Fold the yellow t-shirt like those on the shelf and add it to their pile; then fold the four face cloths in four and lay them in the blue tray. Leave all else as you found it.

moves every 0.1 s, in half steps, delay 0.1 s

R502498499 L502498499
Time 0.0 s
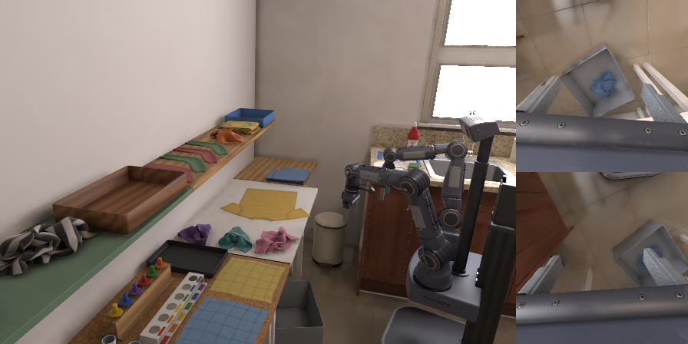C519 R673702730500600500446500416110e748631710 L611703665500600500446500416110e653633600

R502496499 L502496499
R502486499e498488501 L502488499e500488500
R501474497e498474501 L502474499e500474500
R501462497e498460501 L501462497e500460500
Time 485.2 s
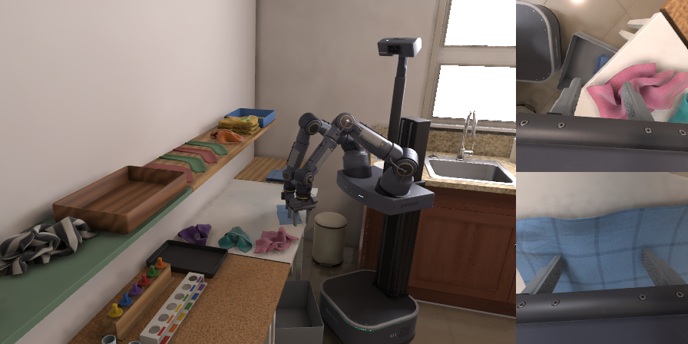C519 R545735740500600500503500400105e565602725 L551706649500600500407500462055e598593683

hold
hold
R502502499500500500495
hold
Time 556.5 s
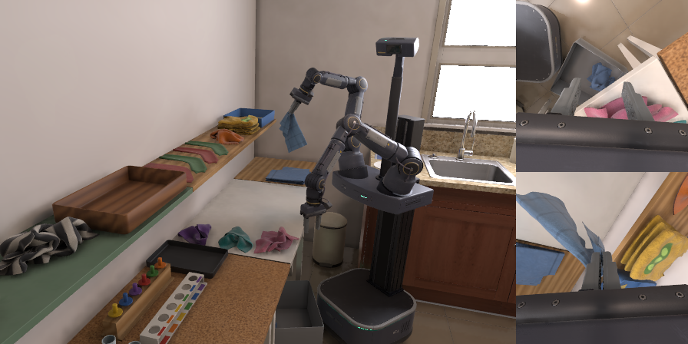C519 R545602771455589510417462458003e640563802 L561705635500600500414500449055e603594675

R516582456500472474500
R516582456500472474500
R516582456502474475500
R517582454502474475500
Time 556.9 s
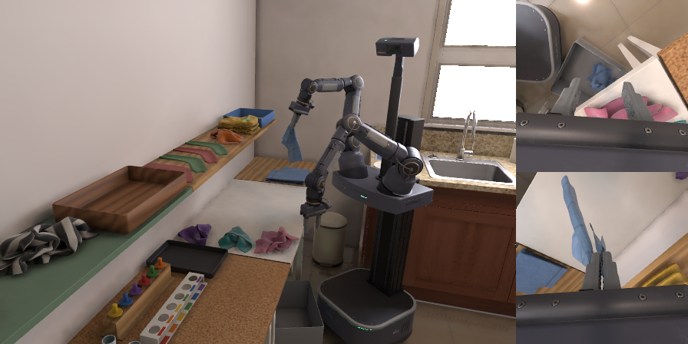C519 R547621761473596503422480441003e633560800 L561705635500600500414500449055e603594675

R516580456501472476500
R516580456501472476500
R517580458501474476500
R517580458502474475500
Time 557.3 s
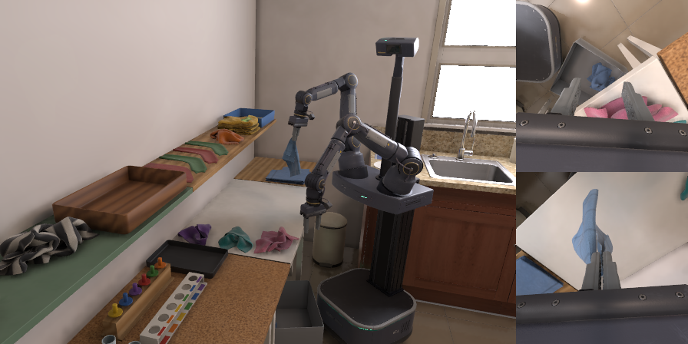C519 R550636753488599500431491428003e622557793 L561705635500600500414500449055e603594675

R517580458502472475500
R513554470500480485500
R509524485
hold
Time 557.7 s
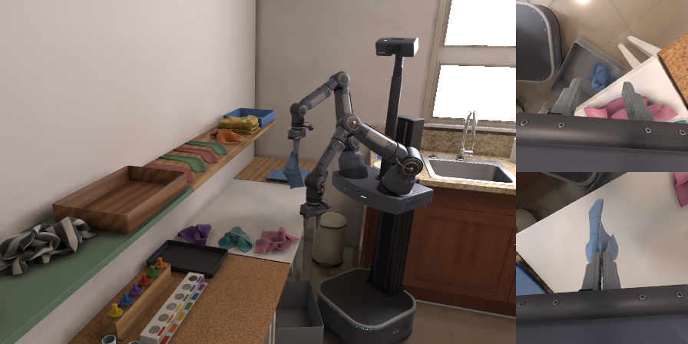C519 R552648747500600500441500419003e612555786 L561706635500600500414500449055e603593675

R503496501500500500500
hold
hold
hold
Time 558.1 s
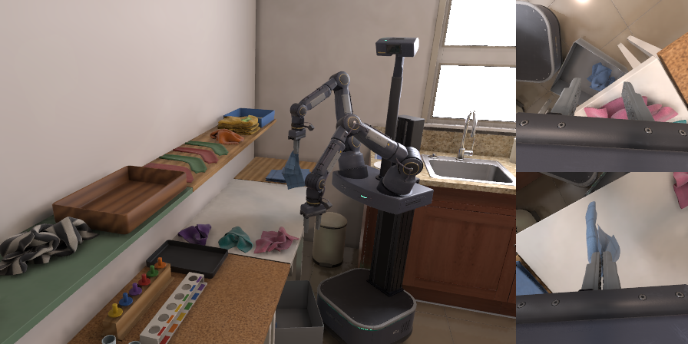C519 R552648747500600500441500419003e611555786 L561705635500600500414500449055e603594675

hold
hold
hold
hold
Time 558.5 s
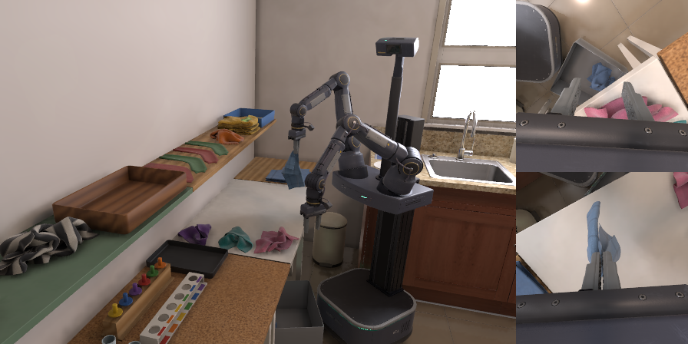C519 R552648747500600500441500419003e611555786 L561705635500600500414500449055e603594675

hold
hold
hold
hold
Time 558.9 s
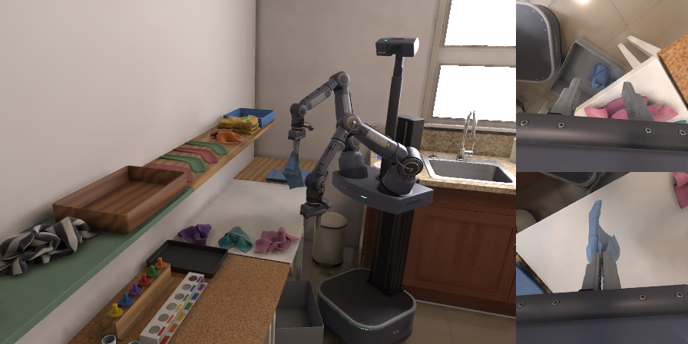C519 R552648747500600500441500419003e611555786 L561705635500600500414500449055e603594675

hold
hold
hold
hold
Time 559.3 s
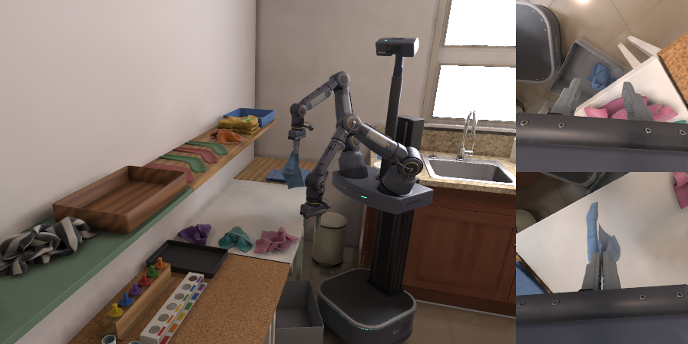C519 R552648747500600500441500419003e611555786 L561705635500600500414500449055e603594675

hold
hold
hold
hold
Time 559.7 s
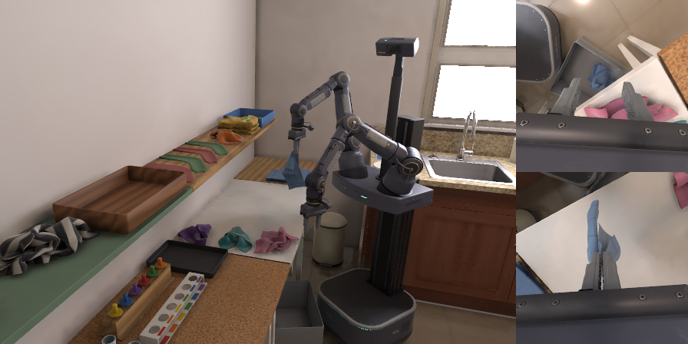C519 R552648747500600500441500419003e611555786 L561705635500600500414500449055e603594675

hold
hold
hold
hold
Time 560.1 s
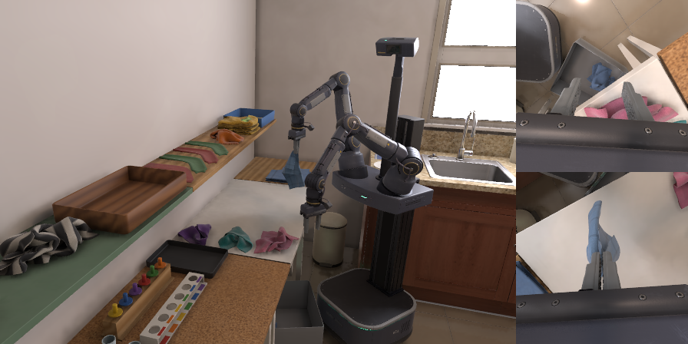C519 R552648747500600500441500419003e611555786 L561705635500600500414500449055e603594675

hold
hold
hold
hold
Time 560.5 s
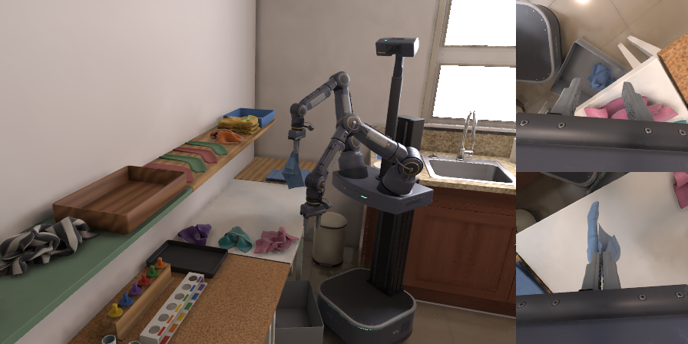C519 R552648747500600500441500419003e611555786 L561705635500600500414500449055e603594675

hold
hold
R502500499500510500500 L505490541512500508500
R502500499500518500500 L505482583526500515500
R502498499500522500500 L506476606532502519500
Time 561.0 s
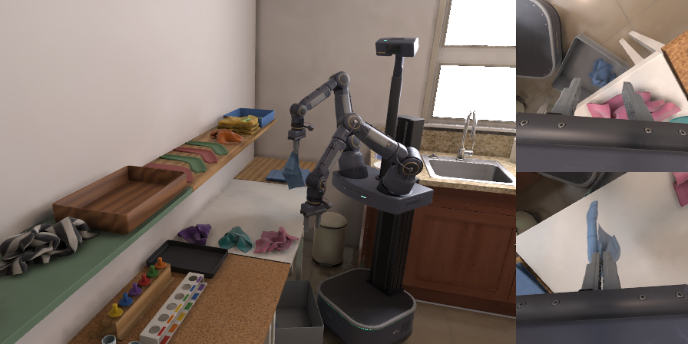C519 R552648747500600500436500423003e611555786 L562704643495600508414500449055e605589674

R502498499500520500500 L507478603531502517500e533456480
R502498499500522500500 L505476604531502517500e530462479
R502498499502522499500 L505476604532500519497e529466470
R502498499502522499500 L507474603532500519500
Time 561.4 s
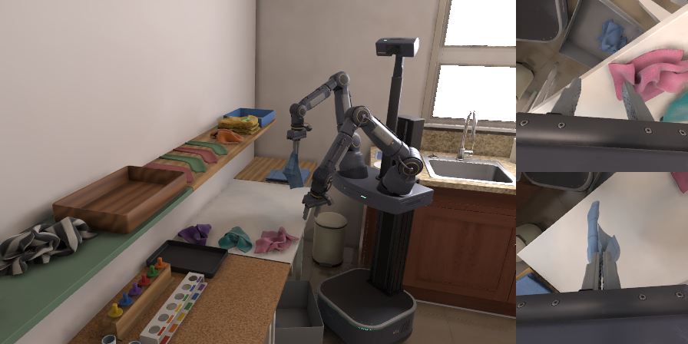C519 R551648747500600500424501435003e611555786 L563699667481593532414500449055e612580669

R502500499500520500500 L507474603532500519500
R503498501500522500500 L506474602532502519500
R503498501500520500500 L508474601532502519500e515496452
R504498498500514500500 L509472603532502519500
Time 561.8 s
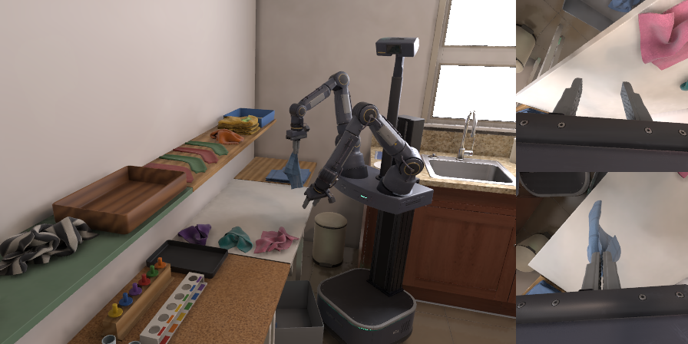C519 R551648747501600500416501446003e611555786 L564695686472582549413500450052e617577660

L507472603531502517500
L506472602531502517500
L509472603534500518500e486528462
L510472600534500518500
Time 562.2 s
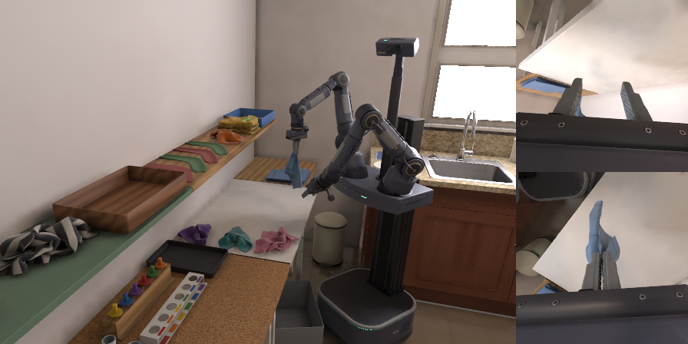C519 R552648747501600500415501448003e611555786 L565689707463565566413500451052e616580651

L508472601532502519497
L507472597529502518497e467516564
L509474592529500518500e468502633
L506480560519500514500e482496621
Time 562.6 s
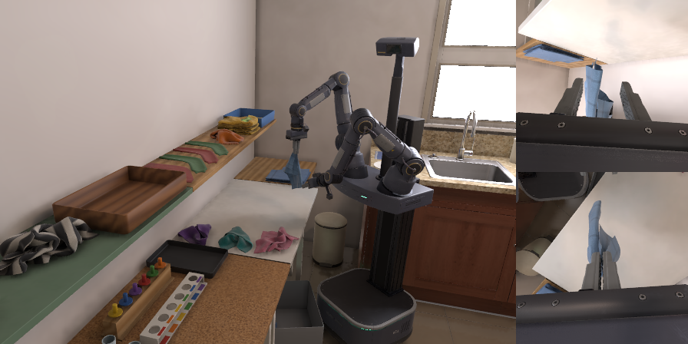C519 R552648747501600500415501448003e610555786 L567683729456543579412500452049e610583663

L503490527e495500559
hold
hold
R502498499
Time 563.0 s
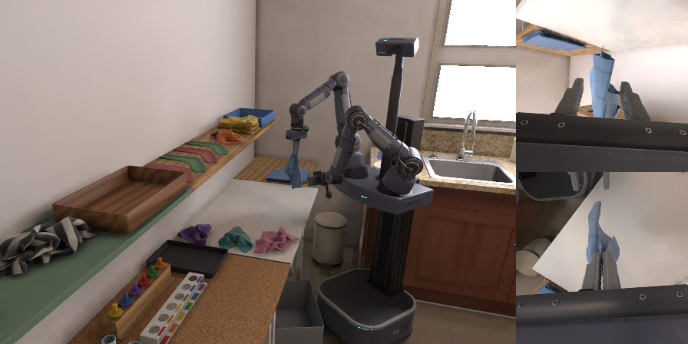C519 R552648747501600500415501447003e610555786 L566683730456541580412500452049e609583670

hold
hold
hold
hold
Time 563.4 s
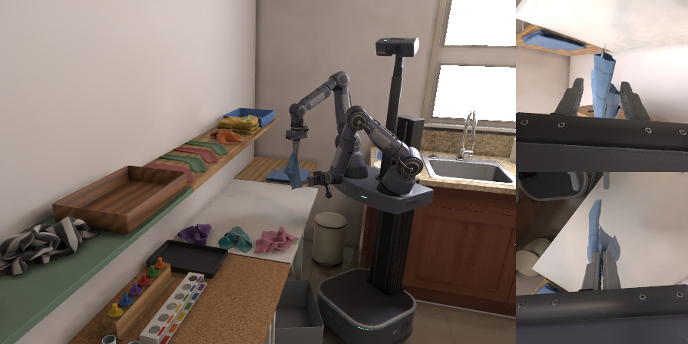C519 R551648747501600500415501448003e610555786 L566683730456541580412500452049e609583670

hold
hold
hold
hold
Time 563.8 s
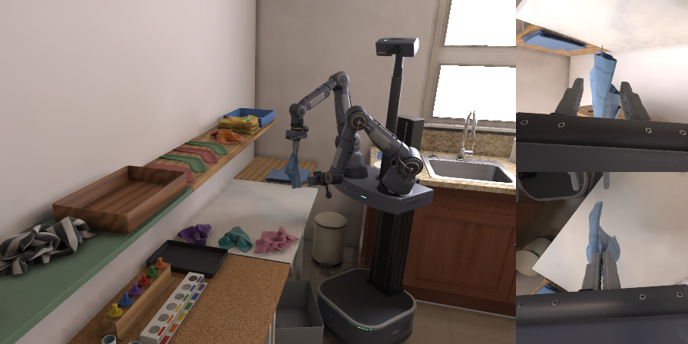C519 R551648747501600500415501448003e610555786 L566683730456541580412500452049e609583670

hold
hold
hold
hold
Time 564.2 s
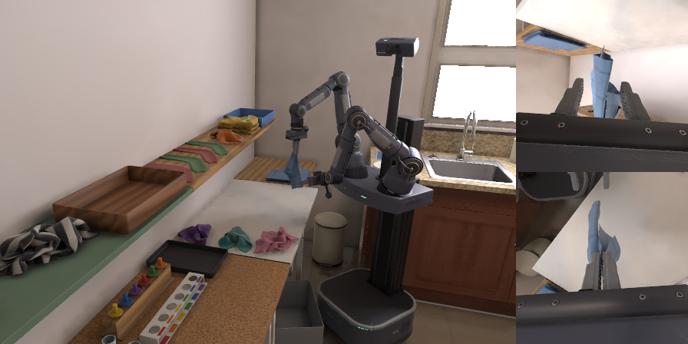C519 R551648747501600500415501448003e610555786 L566683730456541580412500452049e609583670

hold
L493506514e493508525
L483514527500500500496e489514550
L479518537e487518566
L478516535500500500493e490518563
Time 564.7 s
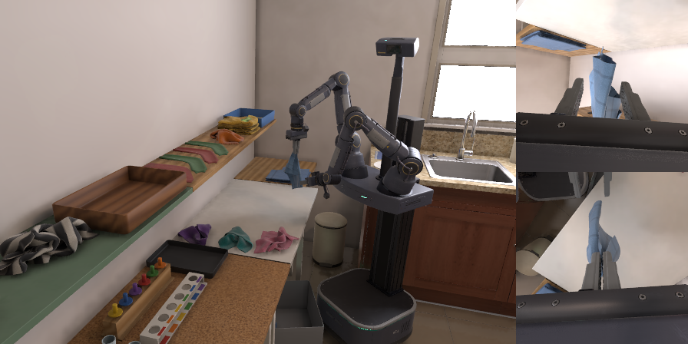C519 R551648747501600500415501448003e610555786 L563685735456541580412500452048e608586678

L479516533e492520551
L481516532e494522546
L489510520e497514528
L497500508e499504513
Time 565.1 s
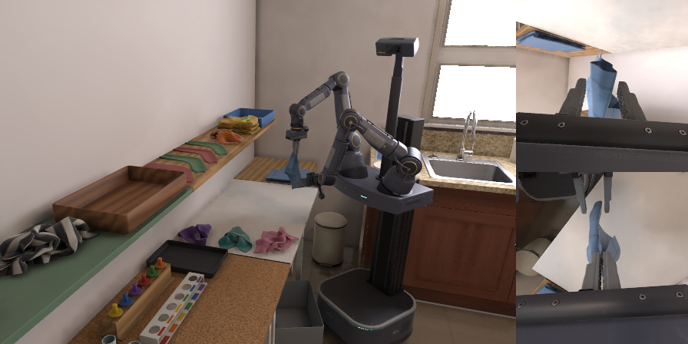C519 R551648747501600500415501448003e610555786 L559688741456541580412500452042e606589687

L502498499
L502498499500500500487
hold
hold
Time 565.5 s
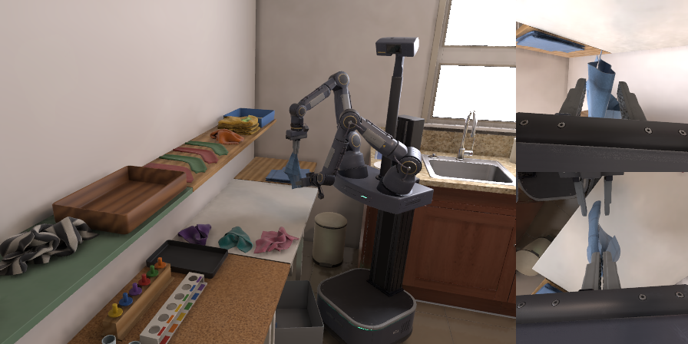C519 R551648747501600500415501448003e610555786 L559688741456541580412500452037e606589688

hold
L504498498501500502486
hold
hold
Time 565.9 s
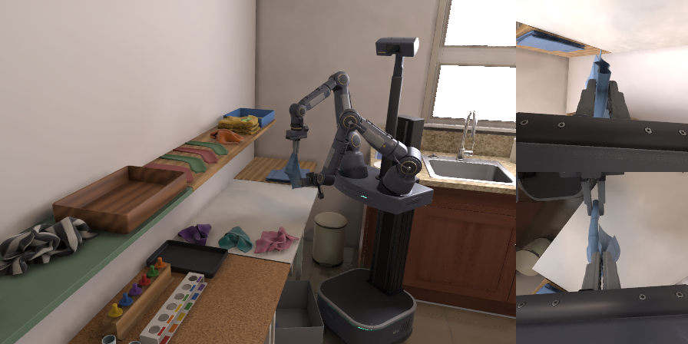C519 R551648747501600500415501448003e610555786 L559688741456540580412500452015e606589688

hold
L503498501500500500493
L503498501500500500493
L502498499500500500494
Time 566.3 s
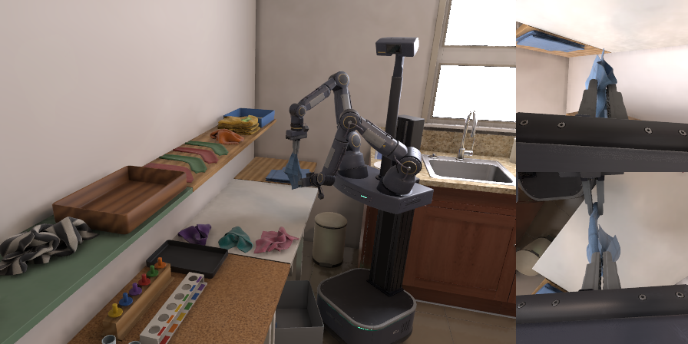C519 R551648747501600500415501448003e610555786 L559688741456541580412500452010e606589688

L502498499500500500494
L502498499500500500495
L502498499500500500495
L504500498500500500495
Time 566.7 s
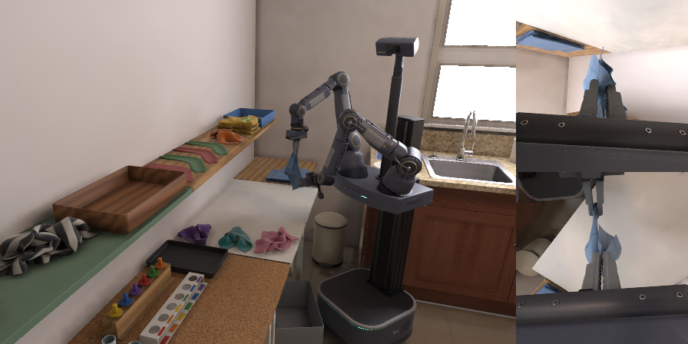C519 R551648747501600500415501448003e610555786 L559688741456541580412500452009e606589688

hold
hold
hold
hold
hold
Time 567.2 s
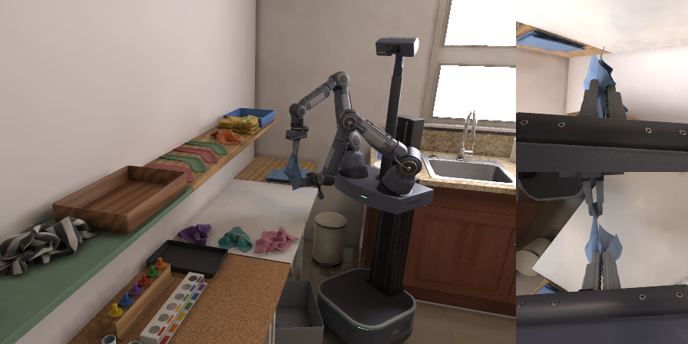C519 R551648747501600500415501448003e610555786 L559688741456541580412500452009e606589688

hold
R504498498501500502512
hold
hold
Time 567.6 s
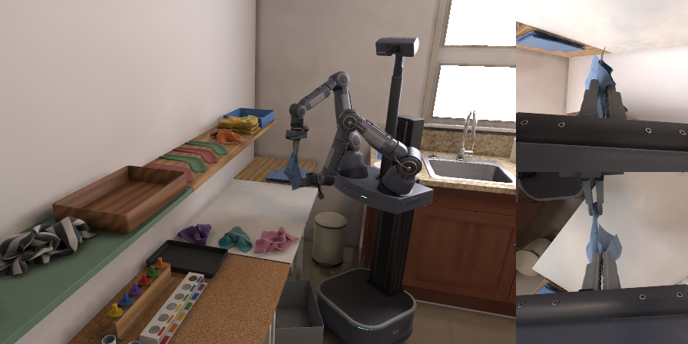C519 R551648747500600500415500448010e611555786 L559688741456541580412500452009e606589688

R503498501
R503498501500500500515
hold
hold
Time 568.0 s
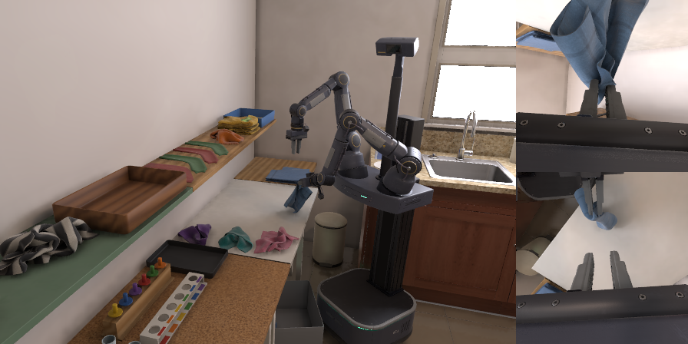C519 R551648747500600500415500448030e611555786 L559688741456541580412500452009e606589688

hold
R502494506500494500508
R502482521500484500500
R501472532500474500507
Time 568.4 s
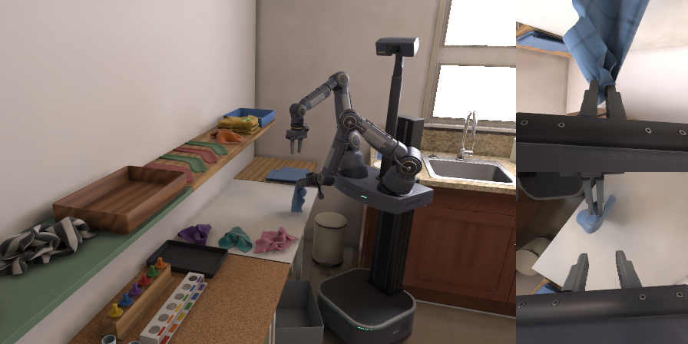C519 R551647749500600500418501443038e612555787 L559688741456541580412500452009e606589688

R501468539500470500500
R502476534501470502500
R500492526502466504500
R499508518503464507500 L502492490495500498500
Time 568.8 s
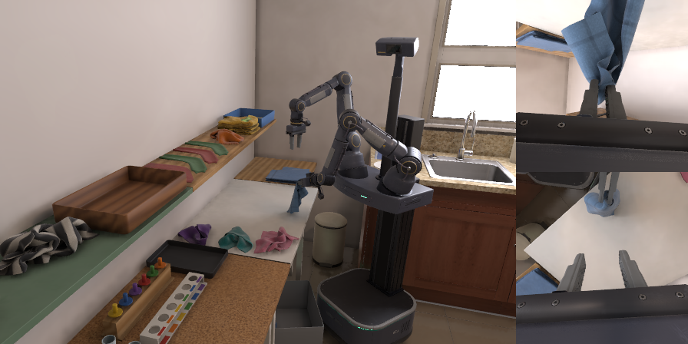C519 R551643756499600500432500426045e617556790 L559688741456541580412500452009e606589688

R497514514501464508500 L504476474486500493500
R500514515501462508500 L507462460477500488500
R500512515501462508500 L507458456475500487500
R500512515502462510500 L508458457474500485500
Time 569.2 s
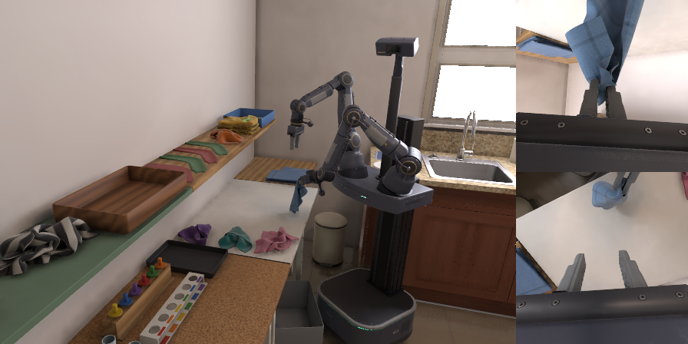C519 R550646759494600501454497411045e619556791 L560682734459554574412500452009e614579686

R497514514502462510500 L507458456474500485500
R497514514502462510500 L505460461474500485500
R499512513501462508500 L496464471471498484500
R498512516501462508500e511506515 L489464479471496484500
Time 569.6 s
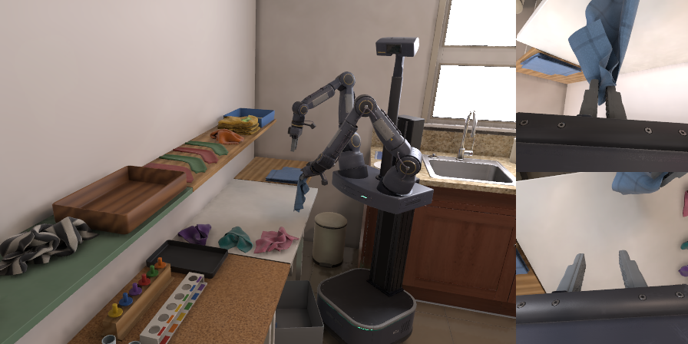C519 R549649762487599499480496402045e621556792 L560675727466570562412501452009e624569686

R500512515501462508500e511506515 L486464482471496482500
R499514513502464510500 L488466481472496481500
R499514513502462510500 L488466481471496482500
R499512513501462508500 L490466481471496482500
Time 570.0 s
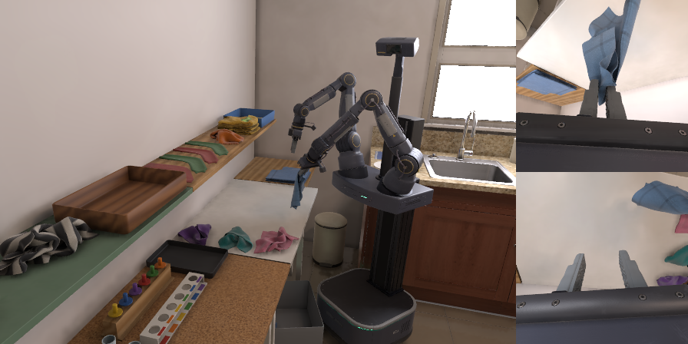C519 R548652766482598496507497400045e623557795 L557667723474585546414501449009e632567698

R499512513501462508500 L490466481471496482500
R499512513501462508500 L489464479471496482500
R499512513502462510500 L489464479471496482500e499526548
R499516509498464512500 L487464479471496482500e492530543
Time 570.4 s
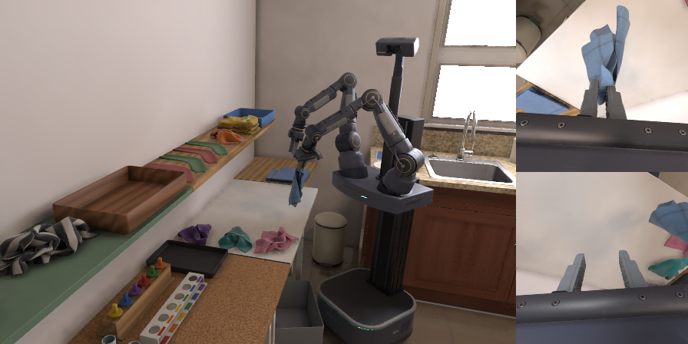C519 R548655769478597491533499406045e625558796 L554660719485595526415501447009e633571709

R501524502488468514500 L488464481471498482500e484532535
R499528494482472514500 L490462481473498483500e478532525
R500528489478472516500 L489462479473496483500
R500528489478472516500 L492468482477496486500
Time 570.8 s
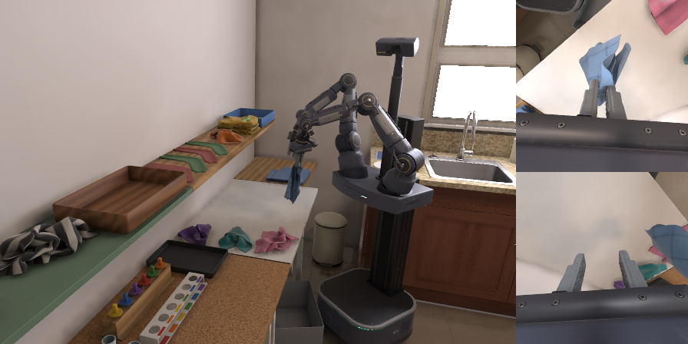C519 R547660768472593476553494415045e625559799 L551653715497600506417501445009e629577714

R501526491478472516500 L496482491486498493500
R501526493481474517500
R503528492479474518500
R503528492480472515503
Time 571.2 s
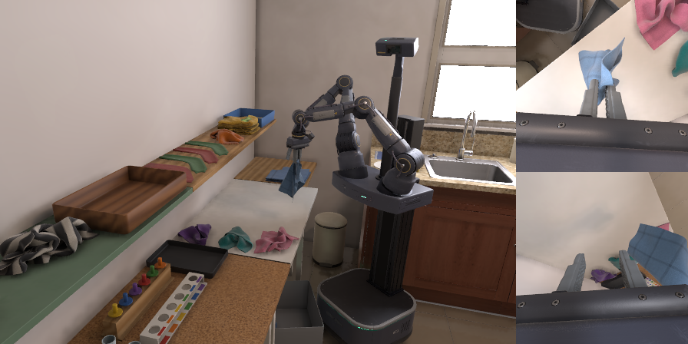C519 R547666766468584457569489428045e623566809 L550651714500600500417500444009e628579715

R503528492480472515500
R503528492480472515500
R503528492478474516500
R503528492478472516500 L504498498
